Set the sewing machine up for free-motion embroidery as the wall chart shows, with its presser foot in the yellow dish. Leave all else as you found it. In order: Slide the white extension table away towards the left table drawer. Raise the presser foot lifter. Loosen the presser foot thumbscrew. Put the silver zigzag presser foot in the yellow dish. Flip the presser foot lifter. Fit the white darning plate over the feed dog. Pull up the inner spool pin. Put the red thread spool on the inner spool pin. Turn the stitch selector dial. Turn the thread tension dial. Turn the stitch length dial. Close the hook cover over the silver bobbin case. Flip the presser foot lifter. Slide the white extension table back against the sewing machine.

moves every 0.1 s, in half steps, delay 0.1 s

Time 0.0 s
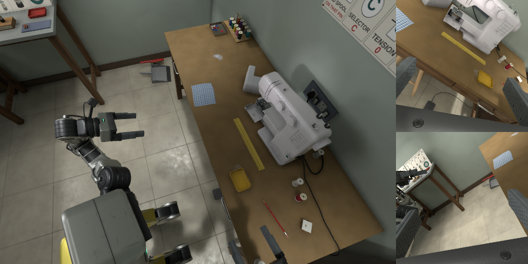C563 R535655245461515591586540530110e528708170 L447656333587539531545464419110e370698333

hold
Re500494484
Re499482461
Re498472446
Re498468443
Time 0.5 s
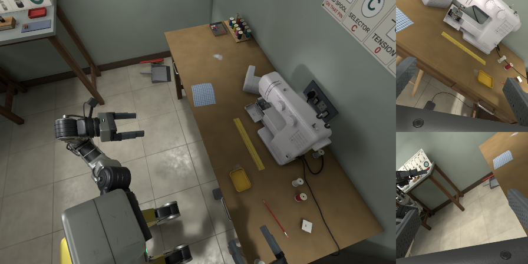C563 R535655245461515591586540530110e528706167 L447656333587539531545464419110e370698333

Re497464445
Re494468453
hold
hold
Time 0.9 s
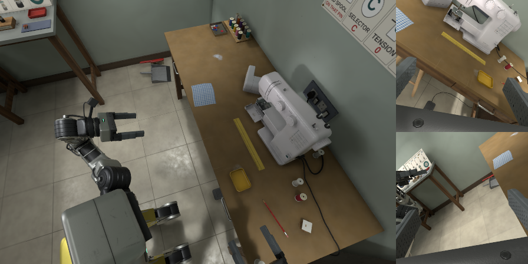C563 R535655245461515591586540530110e527699155 L447656333587539531545464419110e370698333

hold
R500498500 L500498500
R500488500e499486497 L500488500e500488500
R500472500e499470497 L500472500e500472500
R500458500e501458498 L500458500e500458500
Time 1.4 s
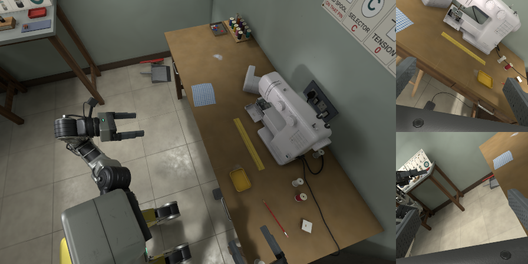C563 R535654245461515591586541530110e527698155 L447655333587539531545464419110e370697333

R500448500e503452502 L500448500e502448505
R500448500e503450502 L500446500e502446508
R500456500e500456500 L500456500e501454503
R500462500e500460500 L500462500e499462497
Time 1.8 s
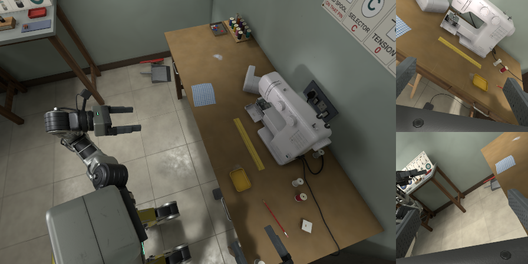C563 R535643245461515591586540530110e527688155 L447644333587539531545464418110e370687334

R500460500e500460500 L500460500e499460497
R500460500e500460500 L500460500e500460500
R500468500e497466498 L500470500e498470495
Re495480497 L500486500e499488490
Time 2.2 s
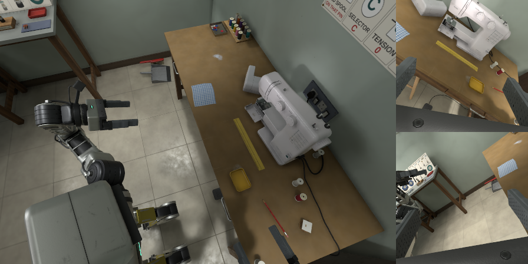C563 R535635245461515591586540530110e527679155 L447636333587539531545464419110e370678334

hold
hold
hold
hold
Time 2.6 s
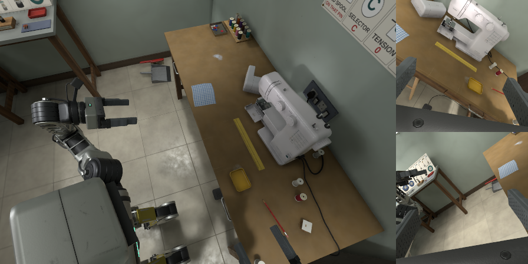C563 R535633245461515591586541530110e526677154 L447634333587539531545464419110e370677333

hold
B500500504
B500500511
B500500520
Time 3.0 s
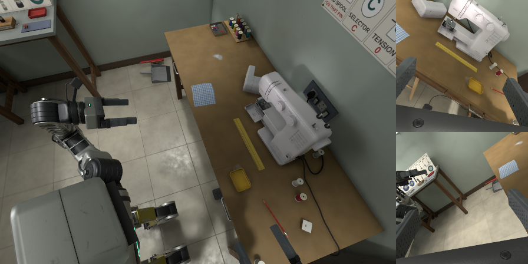C563 R535633246461515591586540531110e527677155 L446634333586539532546464419110e370677332

B500500528
R499500502 B500500537
B500500544
B500500552
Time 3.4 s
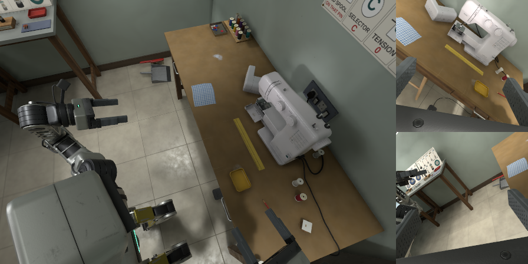C563 R533633255452515587583540538110e533677163 L436634334583539540553464423110e362677327

L498500499 B500500558
B500500564
R499498502 B500500570
B500500575
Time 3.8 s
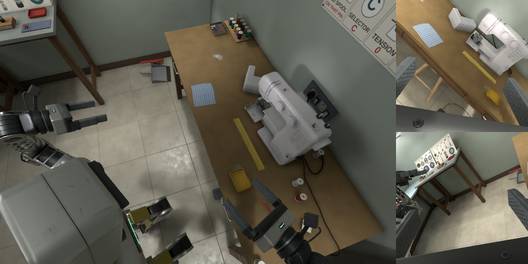C563 R527633273438515577575540553110e543677181 L418634333575539554566464434110e347677314

L499500502 B500500578
B500500580
B500500582
B500500584
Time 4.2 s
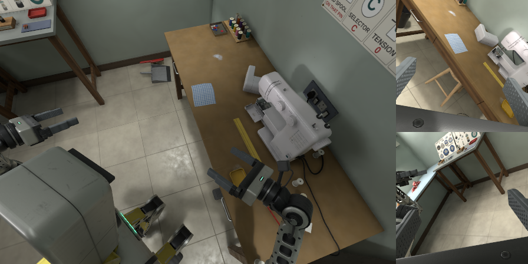C563 R514633294422515560560540569110e551676208 L394634327560539570580464451110e330677292

B500500584
B500500583
B500500581
B500500579
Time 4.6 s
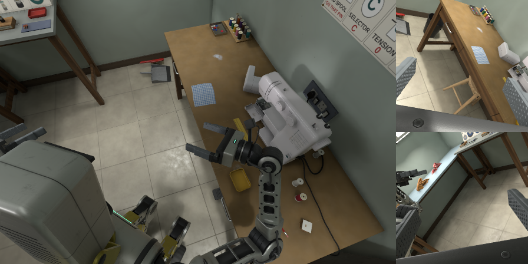C563 R495633313409515539541540581110e553676238 L371634315541539582589464473110e318677265

B500500575
B500500571
B500500566
B500500560
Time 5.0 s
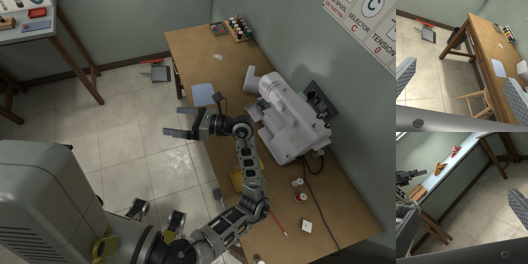C563 R476633325403515518523540589110e548676266 L354634300522539589593464493110e313677239

B500500553
B500500546
R503500499 B500500538
L502500501 B500500530
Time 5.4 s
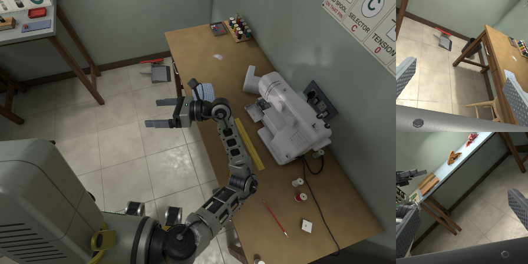C563 R461633331401515503509540591110e541676284 L345634287508539592593464507110e313677220

B500500522
B500500514
B501500506
R502500501 B506500501
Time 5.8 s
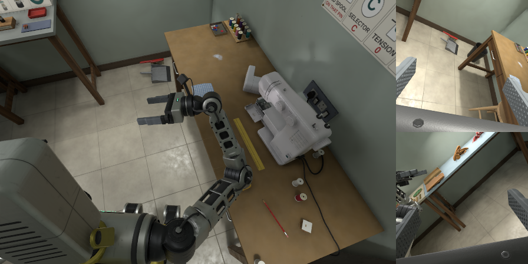C563 R455633332401515497504540591110e537676292 L342634282503539592592464513110e314677211

B515500499
R501502503 L500500504 B526500500
B536500500
L501500503 B544500500
